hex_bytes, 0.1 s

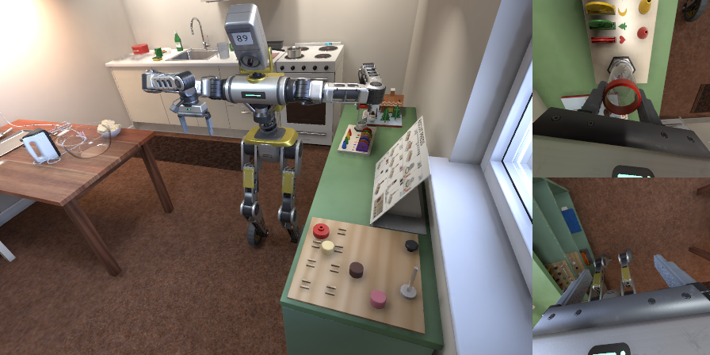R -337 525 1087, 0 100 0, -95 0 33, 110. L 469 684 1510, 0 100 0, -79 0 61, 52. Base. Camera 831, -6 59 81, 100 10 0

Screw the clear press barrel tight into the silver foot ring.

800800800800800800000800800800800800859942800800800
